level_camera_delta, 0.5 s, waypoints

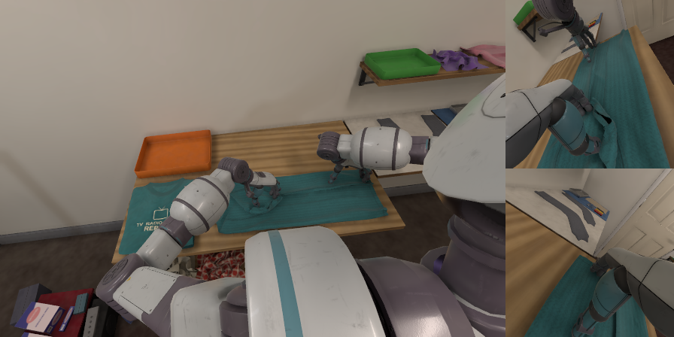R 356 852 765, 1 100 1, 99 -1 10, 119, tips 21 -12 152, 30 128 154, 6 128 155. L -2 849 670, -1 100 -1, -83 -1 -56, 62, tips 21 -17 153, 30 -99 154, 6 -99 155. Base. Camera 1660, -5 71 71, 100 6 0

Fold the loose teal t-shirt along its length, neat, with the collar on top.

R499501450499500500499t500501500i500500500m500500500 L535499430501500500499t500500500i500500500m500500500
